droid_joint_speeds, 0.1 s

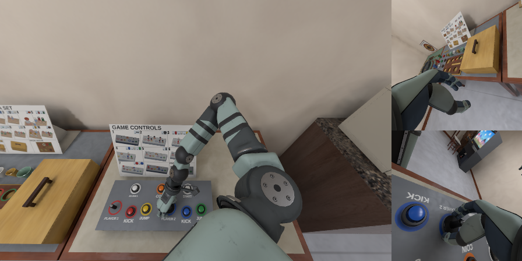R joints 95 37 49 131 21 9 -112, 271 -44 873, 0 0 -100, -16 99 1, 39, tips 13 12 105, 20 63 105, 5 64 105, -8 35 49. L joints 74 110 134 126 77 -4 -59, 340 464 1113, 0 0 -100, -98 -17 0, 34, tips 13 -16 105, 20 -62 105, 5 -62 106, -8 -34 55. Torso joints 788. Base. Head -42 49. Camera 111 -50 1518, 48 -44 -76, -67 -74 0

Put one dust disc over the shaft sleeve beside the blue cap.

[0.19, 0.03, 0.04, 0.14, 0.08, -0.05, 0.17, 0.43, 0.000, -0.041, 0.000, 0.000, 0.041, 0.000, 0.000, 0.041, 0.000, 0.000, 0.000, 0.000, 0.00, 0.00, 0.00, 0.00, 0.00, 0.00, 0.00, 0.58, 0.000, 0.000, 0.000, 0.000, 0.000, 0.000, 0.000, 0.000, 0.000, 0.000, 0.000, 0.000, 0.000, 0.000, 0.000, 0.00, 0.00, 0.00]
